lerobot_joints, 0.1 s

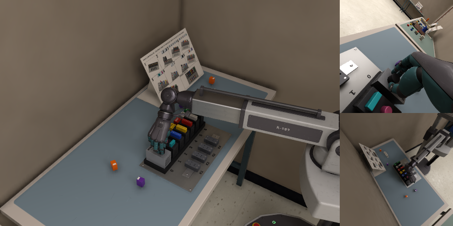R joints 7 88 173 37 -86 -89, 703 31 112, 0 -1 -100, 18 98 -1, 20, tips 15 31 122, 24 66 123, 6 66 123, -8 32 78, -18 32 70. Torso joints 698. Base. Camera 448 968 1142, 18 -74 -65, -97 -24 1
{"j1.pos": 7.0, "j2.pos": 87.8, "j3.pos": 173.0, "j4.pos": 36.6, "j5.pos": -86.0, "j6.pos": -88.8, "grip.pos": 22, "thumb_x.pos": 15.3, "thumb_y.pos": 30.7, "thumb_z.pos": 122.3, "index_x.pos": 24.3, "index_y.pos": 65.9, "index_z.pos": 122.8, "middle_x.pos": 6.1, "middle_y.pos": 66.0, "middle_z.pos": 123.0, "ring_x.pos": -8.3, "ring_y.pos": 31.6, "ring_z.pos": 77.7, "little_x.pos": -18.4, "little_y.pos": 31.8, "little_z.pos": 70.2, "t1.pos": 698.0, "forward.pos": 0.0, "left.pos": 0.0, "turn_left.pos": 0.0}

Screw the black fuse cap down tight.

{"j1.pos": 7.1, "j2.pos": 87.8, "j3.pos": 165.5, "j4.pos": 36.5, "j5.pos": -83.7, "j6.pos": -85.8, "grip.pos": 19, "thumb_x.pos": 15.8, "thumb_y.pos": 34.5, "thumb_z.pos": 120.7, "index_x.pos": 23.7, "index_y.pos": 62.8, "index_z.pos": 122.8, "middle_x.pos": 6.1, "middle_y.pos": 64.2, "middle_z.pos": 121.9, "ring_x.pos": -8.3, "ring_y.pos": 31.5, "ring_z.pos": 77.6, "little_x.pos": -17.9, "little_y.pos": 32.0, "little_z.pos": 70.5, "t1.pos": 698.0, "forward.pos": 0.0, "left.pos": 0.0, "turn_left.pos": 0.0}
